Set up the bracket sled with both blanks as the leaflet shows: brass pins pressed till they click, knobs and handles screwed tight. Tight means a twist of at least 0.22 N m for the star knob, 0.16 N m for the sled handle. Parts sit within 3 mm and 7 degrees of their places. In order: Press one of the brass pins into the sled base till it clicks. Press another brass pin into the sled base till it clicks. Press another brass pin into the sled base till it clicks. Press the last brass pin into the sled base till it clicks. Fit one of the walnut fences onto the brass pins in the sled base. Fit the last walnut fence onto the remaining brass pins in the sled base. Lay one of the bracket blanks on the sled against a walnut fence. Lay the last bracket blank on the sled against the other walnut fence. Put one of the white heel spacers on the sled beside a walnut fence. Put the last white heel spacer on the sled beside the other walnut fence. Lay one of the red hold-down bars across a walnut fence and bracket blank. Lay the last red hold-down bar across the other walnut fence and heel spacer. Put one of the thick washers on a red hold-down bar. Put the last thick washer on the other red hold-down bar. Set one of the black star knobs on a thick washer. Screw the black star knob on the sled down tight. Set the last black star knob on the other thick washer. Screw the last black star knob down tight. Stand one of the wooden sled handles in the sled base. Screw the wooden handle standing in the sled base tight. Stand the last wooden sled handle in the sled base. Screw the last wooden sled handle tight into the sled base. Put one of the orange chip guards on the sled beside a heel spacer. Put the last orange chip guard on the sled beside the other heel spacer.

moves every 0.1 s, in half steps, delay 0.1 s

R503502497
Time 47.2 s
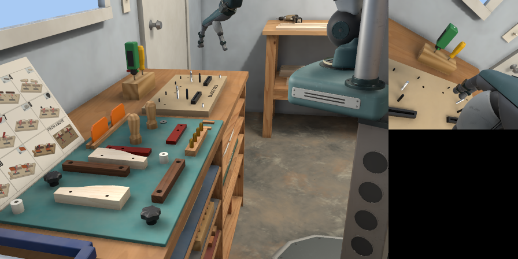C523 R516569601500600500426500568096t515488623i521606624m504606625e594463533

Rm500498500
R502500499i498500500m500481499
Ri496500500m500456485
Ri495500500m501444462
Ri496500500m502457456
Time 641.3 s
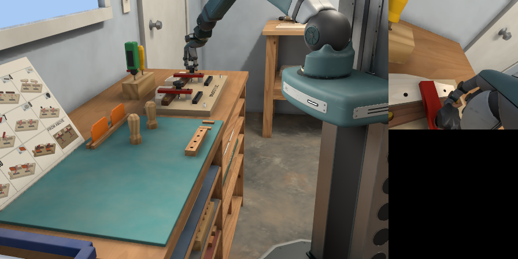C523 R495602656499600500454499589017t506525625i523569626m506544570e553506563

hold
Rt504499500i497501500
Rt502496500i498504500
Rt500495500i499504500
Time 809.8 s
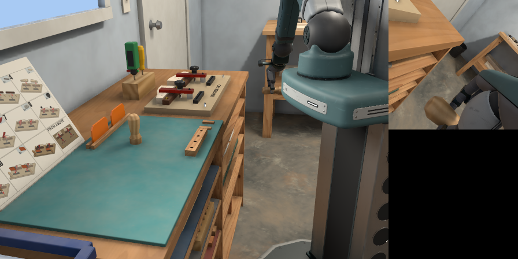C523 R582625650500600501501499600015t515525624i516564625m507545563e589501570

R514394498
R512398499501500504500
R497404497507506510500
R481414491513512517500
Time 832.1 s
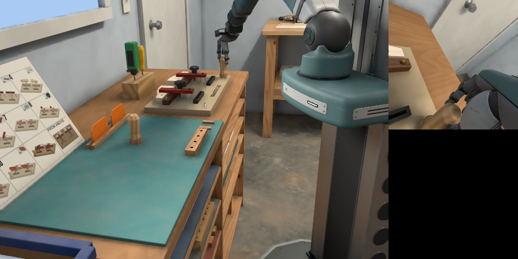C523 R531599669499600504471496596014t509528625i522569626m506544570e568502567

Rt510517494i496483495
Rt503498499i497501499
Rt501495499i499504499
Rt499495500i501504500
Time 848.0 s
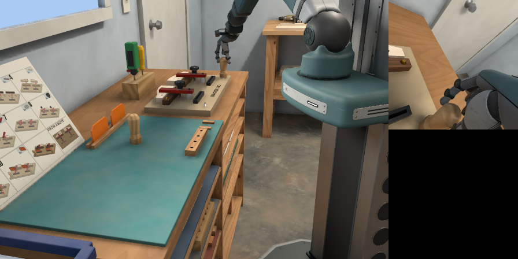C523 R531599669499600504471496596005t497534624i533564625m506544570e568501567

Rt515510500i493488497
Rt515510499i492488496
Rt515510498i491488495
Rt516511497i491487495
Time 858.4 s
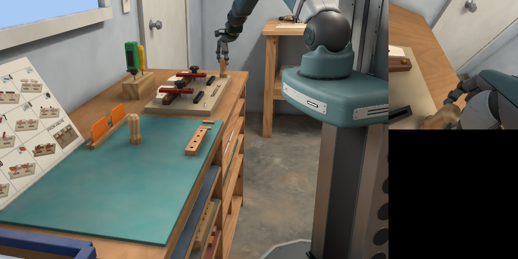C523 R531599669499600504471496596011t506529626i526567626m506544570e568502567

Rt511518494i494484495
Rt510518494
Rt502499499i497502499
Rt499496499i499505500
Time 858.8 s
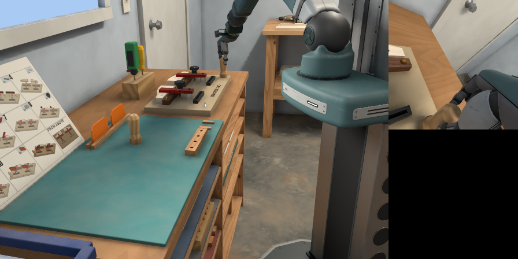C523 R531599669499600504471496596015t516527625i516570625m506544570e568502567

Rt496496500i501505500
Rt492498500i507502500
Rt486503500i513497500
Rt483508500i516492500
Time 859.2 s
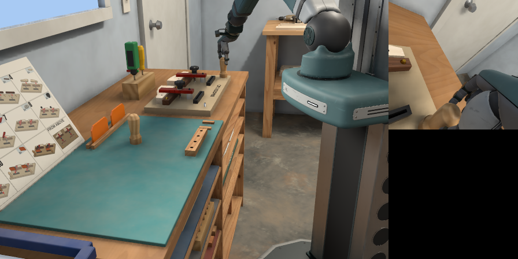C523 R531599669499600504471496596021t512523625i517575625m506544570e568501567

Rt487510499i513491500
Rt496511499i504490499
Rt507514499i496487497
Rt513516499i491484496
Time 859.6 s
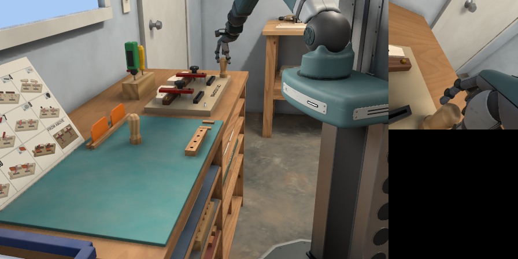C523 R531599669499600504471496596005t497534624i534565625m506544570e568502567

Rt515510500i492487497
hold
R515502502i493488496
hold
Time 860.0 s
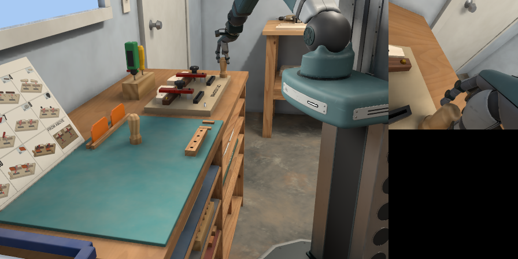C523 R531599669499600504471496596006t501533625i531564626m506544570e568501567

Rt512512498i493487495
hold
Ri493487496
Rt512513498
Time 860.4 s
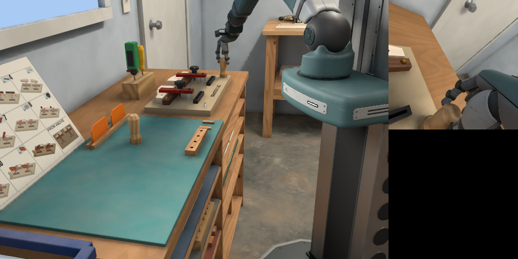C523 R531599669499600504471496596008t502531625i530565625m506544570e568502567

Ri494487496
Rt508516496i495486495
Rt502509498i498493498
Rt496500499i502501499
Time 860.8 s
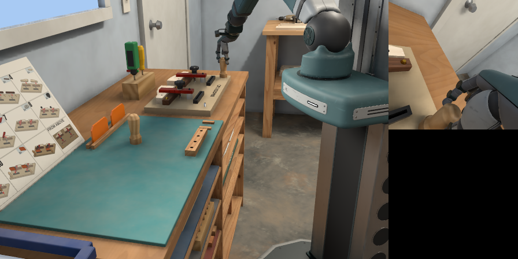C523 R531599669499600504471496596010t504530625i528567626m506544570e568502567

Rt495498499i502503500
Rt499496500i499505500
Rt506494500i493506500
Rt512494500i488506500
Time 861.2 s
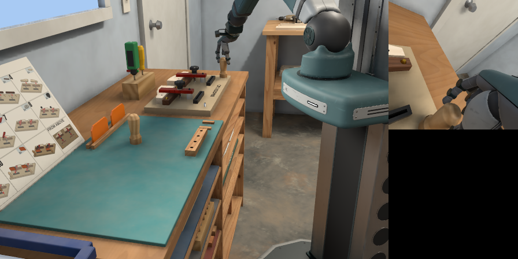C523 R531599669499600504471496596014t501528625i529571625m506544570e568502567

Rt513496500i488504500
Rt499500500i502499500
Rt501498500i499498500m500500503
Rt503497500i497498500m500500504
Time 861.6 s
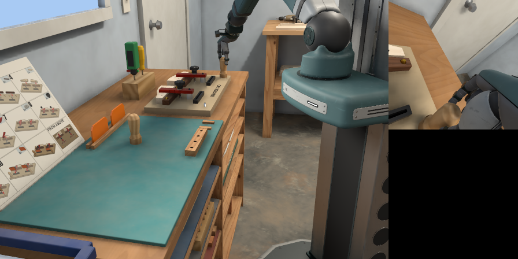C523 R531599669499600504471496596021t510524625i521575626m506544570e568502567

Rt506509500
Rt504508500i496497500
Ri499495500
Rt501504499i500498500
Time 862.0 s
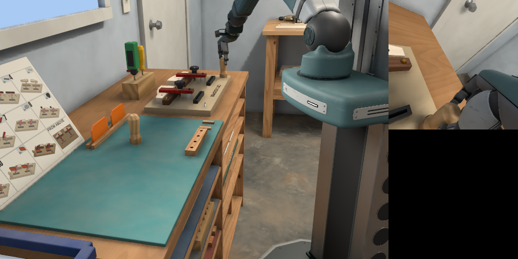C523 R531599669499600504471496596017t514527625i515573626m506544574e568502567

Rt502510497i501492498m500500498
Rt502516495i502487497m500500497
Rt502518494i502484496
Rm500500497
Rt501517495m500500497
Rm500500497
Rm500500497
hold
Rm500500497
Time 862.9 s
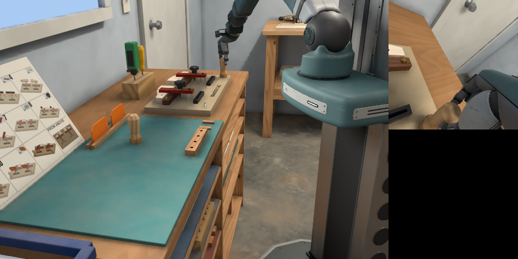C523 R531599669499600504472496596015t515528624i516572625m506544568e568502567

hold
Rm500500497
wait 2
Rt501510497i501490498m500500502
Rt500497500i500503500m500500503
Rt498495500i501505500m500500504
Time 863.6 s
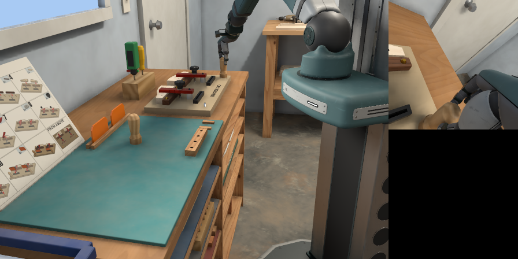C523 R531599669499600504472496596016t515527624i516572625m506544565e568502567

Rt492498500i507503500m500500503
Rt486503500i514498500m500500503
Rt483508500i517492500
Rt487510499i512491500m500500502
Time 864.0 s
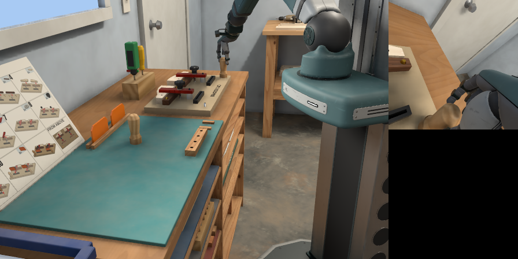C523 R531599669499600504471496596019t505525625i526574625m506544569e568502567

Rt497511499i504490499
Rt508515499i495486497
Rt513516499i491484496m500500501
Rt515510500i492489497
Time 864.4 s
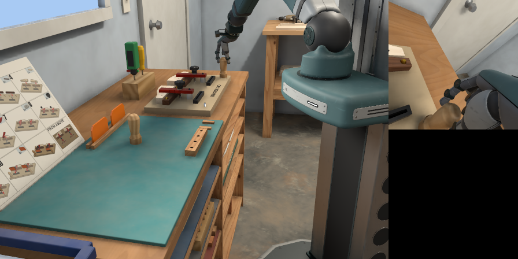C523 R531599669499600504471496596003t498536624i533563625m506544570e568502567

Rm500500501
Rt515510499i492489496
Rt515511497i492488495
Rt515512496i491488495
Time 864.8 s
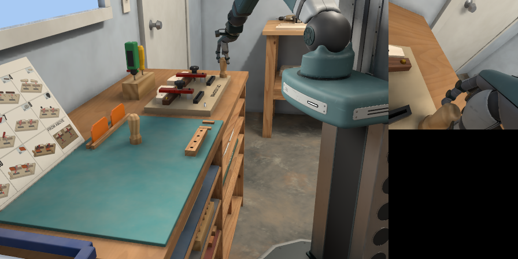C523 R531599669499600504471496596007t501533625i529566626m506544571e568502567

Rt516514495i492487495
Rt515515495i492486496m500500501
Rt514517495i493485496
Rt512518494
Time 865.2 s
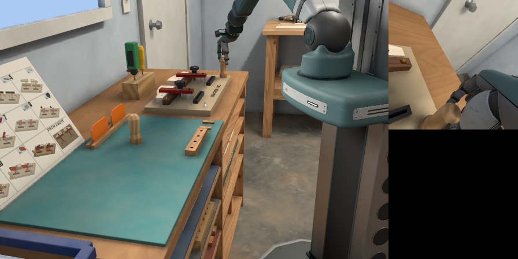C523 R531599669499600504471496596014t510528625i520570626m506543572e568502567

Rt505499500i496502500
Rt503496499i499504500
Rt501496500i500505500
Rt496497500i505503500
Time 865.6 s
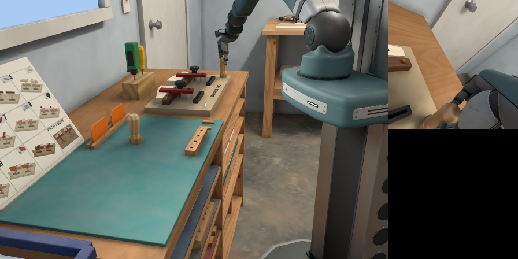C523 R531599669499600504471496596018t516525625i514574626m506544572e568502567

Rt487501500i512500500
Rt481506500i518494500
Rt482510499i516491500
Rt492511499i508490499
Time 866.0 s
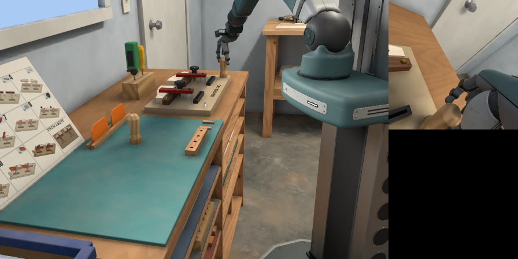C523 R531599669499600504471496596017t501526625i529573626m506544572e568502567

Rt504514499i498487498
Rt512516499i492484496
Rt515511500i492488497
Rt515510500
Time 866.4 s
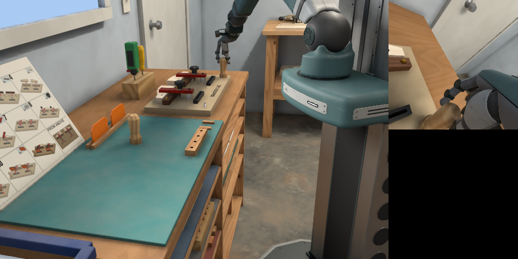C523 R531599669499600504471496596003t498536624i532563625m506544572e568502567

Rt515510499i492489496
Rt514511498i492488496
Rt514512496i491488495
Rt515514495i491487495
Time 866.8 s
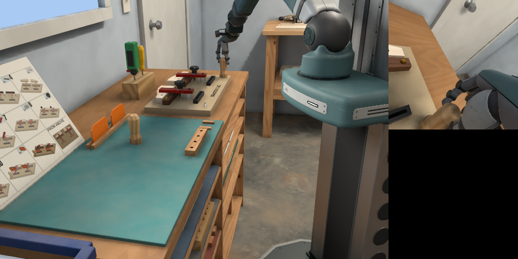C523 R531599669499600504471496596008t503532625i528567626m506544572e568502567

Rt515515494i492487495
Rt514516494i493486495
Rt513518494
Rt506500500i495501500
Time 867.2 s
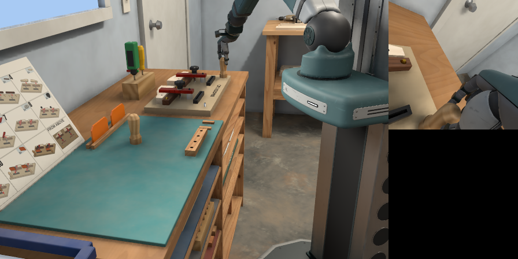C523 R531599669499600504471496596014t512528625i518571625m506544572e568502567

Rt504498500i497503500
Rt502496500i498505500
Rt499497500i502504500
Rt490499500i509501500
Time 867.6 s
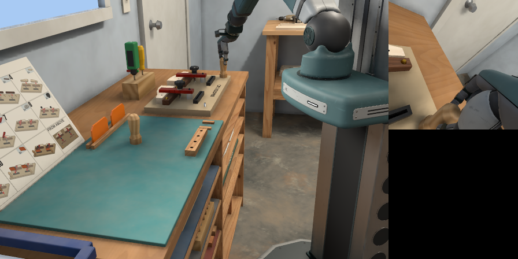C523 R531599669499600504471496596019t516525625i514575625m506544572e568502567

Rt483504500i516496500
Rt481509499i518491500
Rt488510499i512491500
Rt499512499i502489499
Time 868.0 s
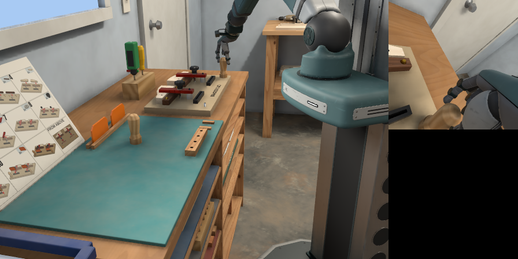C523 R531599669499600504471496596013t498529625i532570626m506544572e568502567

Rt509515499i494486497
Rt513516499i491484496
Rt515510500i493488497
Ri493489496
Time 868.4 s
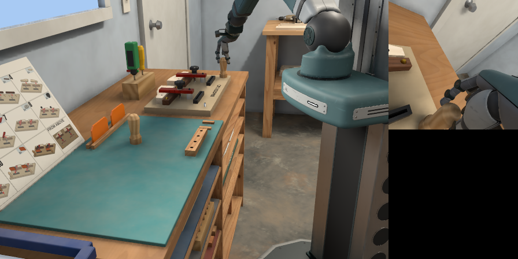C523 R531599669499600504471496596004t498535624i532564625m506544572e568502567

Rt515511498i492489496
Rt515512497i491489495
Rt515513495i490488495
Rt515514495i491487495
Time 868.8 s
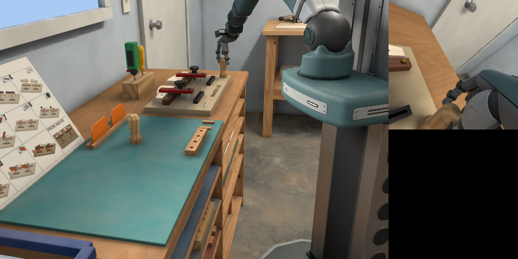C523 R531599669499600504471496596008t503532625i528567626m506544572e568502567

Rt514516494i492486495
Rt513518494i495485496
Ri497484496
Rt503499499i497502500
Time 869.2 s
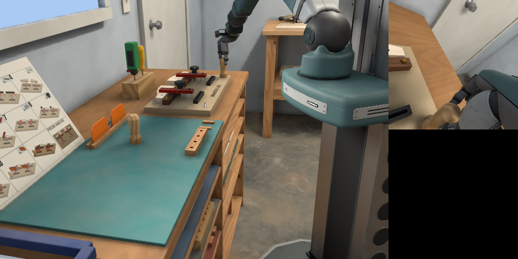C523 R531599669499600504471496596014t513528625i517571625m506544572e568502567

Rt501496499i498505500
Rt499495500i500505500
R515500502t494497500i506503500
Rt486502500i514498500
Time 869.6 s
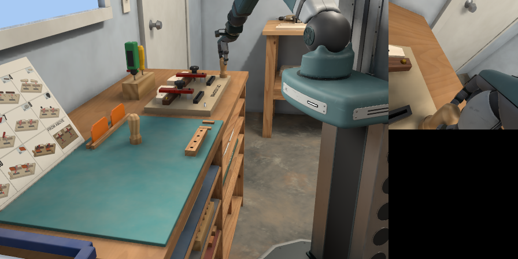C523 R531599669499600504471496596020t516525624i514575625m506544572e568502567

Rt481507500i518493500
Rt484510499i516491500
Rt494511499i506490499
Rt506515499i497487498
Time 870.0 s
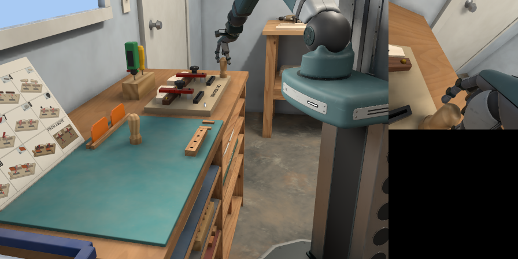C523 R531599669499600504471496596014t498528625i532570626m506544572e568502567

Rt513517499i491484496
Rt515511500i492488497
hold
Rt514510499i492489496
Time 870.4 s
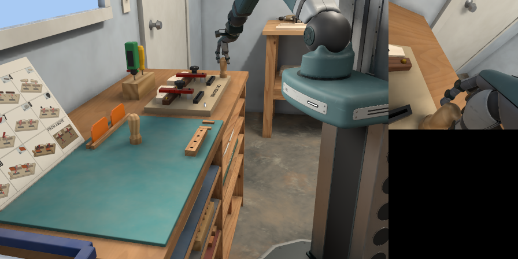C523 R531599669499600504471496596005t500534625i532564625m506544572e568502567

Rt513511497i491489496
Rt515513496i491488495
Rt515514495i491488495
Rt514516494i492486495
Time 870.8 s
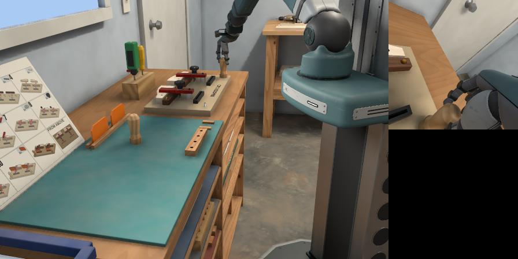C523 R531599669499600504471496596011t506529625i525568626m506544572e568502567

Rt513517494i493485496
Rt511518494
Rt504500499i496502500
Rt501497500i497504500
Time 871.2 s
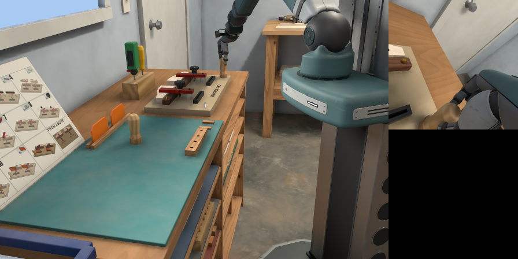C523 R531599669499600504471496596015t516528625i516571625m506544572e568502567

Rt500496500i498505500
Rt496497500i503504500
Rt489500500i511501500
Rt482505500i517495500
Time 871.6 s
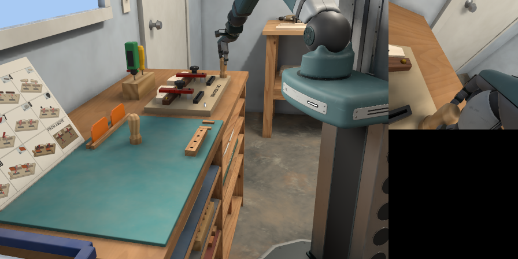C523 R531599669499600504471496596021t515524625i516576626m506544572e568502567

Rt482509499i518491500
Rt489511499i510490500
Rt501513499i500488498
Rt510516499i492485496
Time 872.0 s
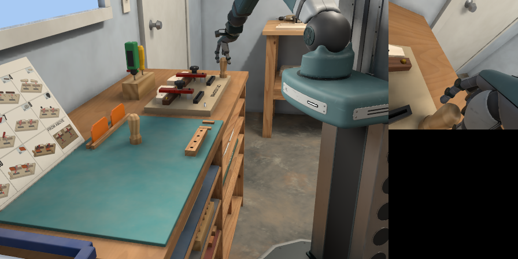C523 R531599669499600504471496596008t496532624i534567626m506544572e568502567

Rt513516499i491484495
Rt515510500i493489497
Rt515510499i493489496
Rt516510498i492489496
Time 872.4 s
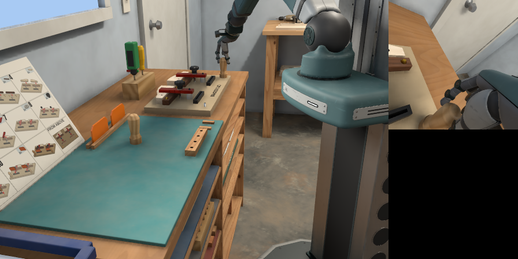C523 R531599669499600504471496596005t500534625i531564625m506544572e568502567

Rt514512496i491488495
Rt515513495i491488495
Rt515515495i491487496
Rt514517494i492486495
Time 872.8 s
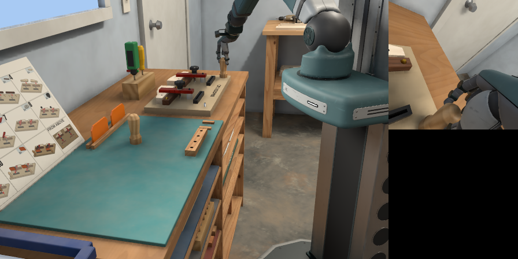C523 R531599669499600504471496596012t507529625i525569625m506544572e568502567

Rt512518494i494485496
hold
Rt503499499i497503500
Rt501496500i498506500
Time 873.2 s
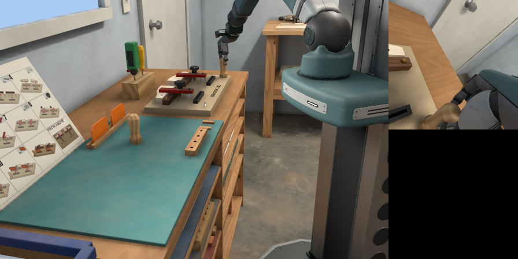C523 R531599669499600504471496596015t517528625i515571625m506544572e568502567

Rt498496500i500505500
Rt492498500i507503500
Rt484503500i515497500
Rt481508500i519492500
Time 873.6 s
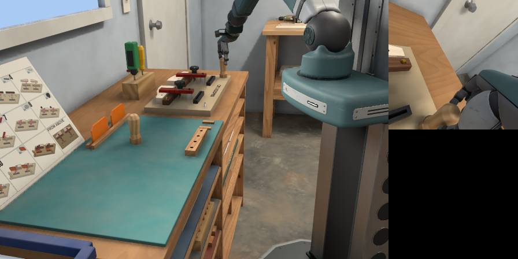C523 R531599669499600504471496596021t515524625i516576625m506544572e568502567

Rt486510499i514490500
Rt496512499i504489499
Rt508515499i495486497
Rt513516499i491484496
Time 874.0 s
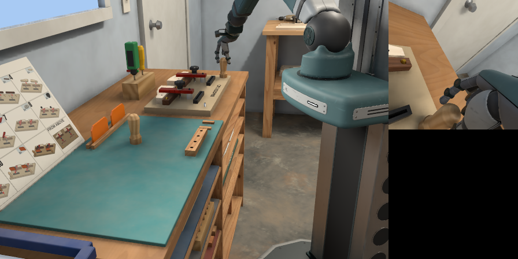C523 R531599669499600504471496596005t497534624i534565625m506544572e568502567

Rt515511500i492488497
hold
Rt515510498i492489496
Rt514512497i491489495
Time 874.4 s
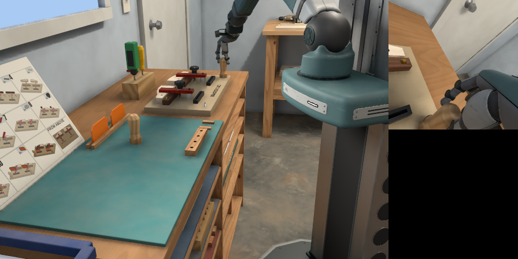C523 R531599669499600504471496596006t501533625i531565626m506544572e568502567

Rt515513496i491488495
Rt515515495i491487495
Rt515516494i492486495
Rt513518494i493485496
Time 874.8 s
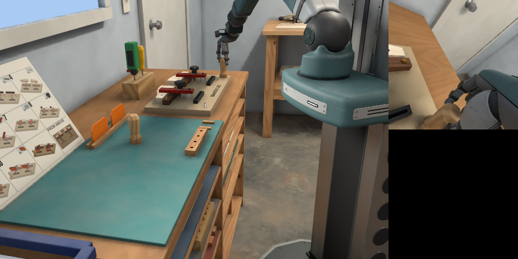C523 R531599669500600504471496596013t509528625i523569625m506544572e568502567

Rt511519494i495484496
Rt503500499i495502500
Rt501497499i498504500
Rt499496499i499505500
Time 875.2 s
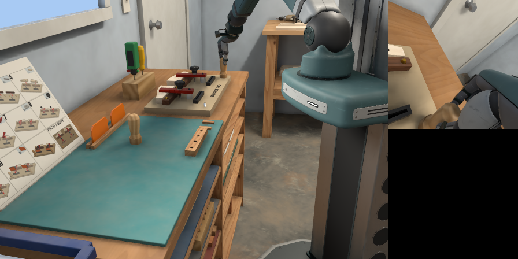C523 R531599669499600504471496596016t517527625i514572625m506544572e568502567

R515500502t495497500i505503500
Rt487501500i512500500
Rt481506500i518494500
Rt483510499i517491500
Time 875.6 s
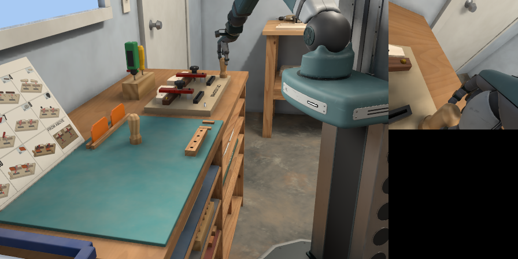C523 R531599669499600504471496596020t508524625i522575626m506544572e568502567

Rt492511499i509490499
Rt503514500i498487498
Rt511516499i491484496
Rt515511500
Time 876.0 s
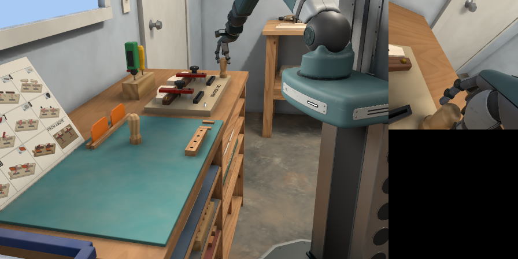C523 R531599669499600504471496596004t497535624i533564625m506544572e568502567

hold
Rt515510499i492489496
Rt514511498i492489496
Rt514512496i491489495
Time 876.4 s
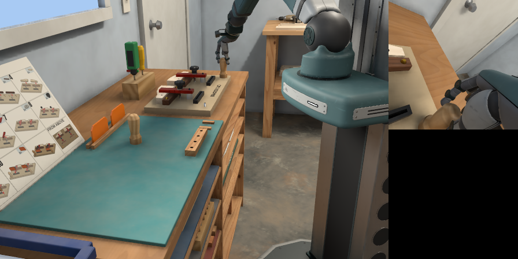C523 R531599669499600504471496596007t502532625i530565625m506544572e568502567

Rt514514495i491488495
Rt514515495i491487496
Rt513517495i493486496
Rt511518495i495485496
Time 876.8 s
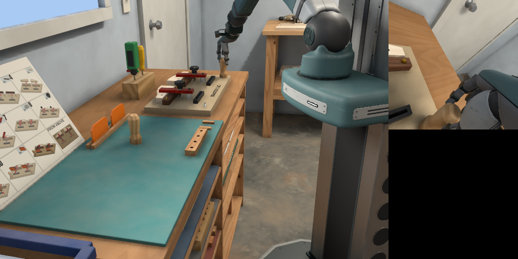C523 R531599669499600504471496596014t510528625i521570625m506544572e568502567

Rt503500499i496502500
Rt501498499i498504500
Rt500496499i500505500
Rt498497500i503504500
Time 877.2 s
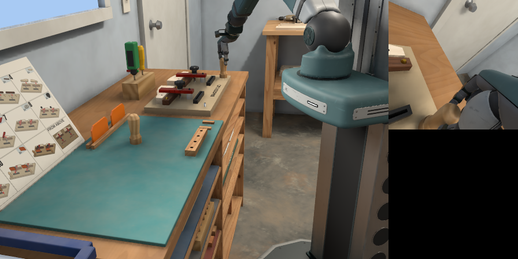C523 R531599669499600504471496596018t514526625i516573626m506544572e568502567

Rt491500500i508501500
Rt485505500i514496500
Rt483509499i515491499
Rt489510499i510490499
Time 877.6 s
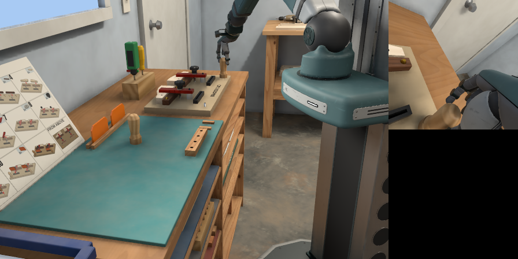C523 R531599669499600504471496596018t503526625i527574626m506544572e568502567

Rt500512500i502489499
Rt510515500i494486498
Rt514516499i491484496
Rt515510500i492488497
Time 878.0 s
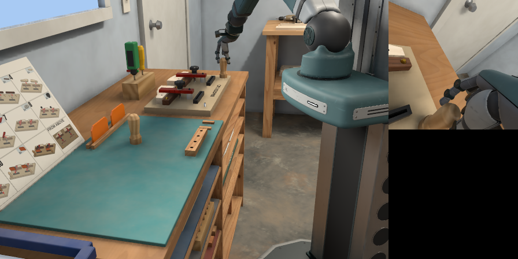C523 R531599669499600504471496596004t498535624i533564625m506544572e568502567

hold
Ri493489497
Ri494488496
Rt513511499i494488496
